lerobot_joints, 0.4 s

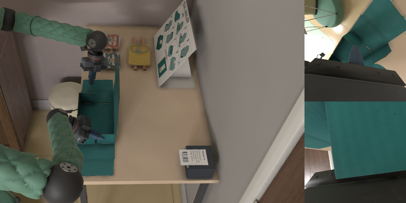R joints 73 18 -121 107 9 -86 121, 695 46 832, 81 -7 -58, 9 100 0, 2. L joints 27 47 -34 106 71 -100 -30, 664 314 903, -18 -24 -95, 91 33 -25, 0. Torso joints 819. Camera 680 -881 2097, 16 65 -74, 99 -14 8
{"right_j1.pos": 73.4, "right_j2.pos": 17.6, "right_j3.pos": -120.6, "right_j4.pos": 106.9, "right_j5.pos": 9.1, "right_j6.pos": -86.2, "right_j7.pos": 121.3, "right_grip.pos": 2, "left_j1.pos": 26.9, "left_j2.pos": 46.8, "left_j3.pos": -33.9, "left_j4.pos": 106.0, "left_j5.pos": 70.8, "left_j6.pos": -100.3, "left_j7.pos": -30.4, "left_grip.pos": 0, "t1.pos": 819.1}

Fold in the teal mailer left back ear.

{"right_j1.pos": 73.1, "right_j2.pos": 17.6, "right_j3.pos": -120.8, "right_j4.pos": 106.5, "right_j5.pos": 9.3, "right_j6.pos": -85.1, "right_j7.pos": 121.0, "right_grip.pos": 0, "left_j1.pos": 25.9, "left_j2.pos": 44.8, "left_j3.pos": -25.4, "left_j4.pos": 94.0, "left_j5.pos": 82.2, "left_j6.pos": -99.7, "left_j7.pos": -18.0, "left_grip.pos": 0, "t1.pos": 818.9}
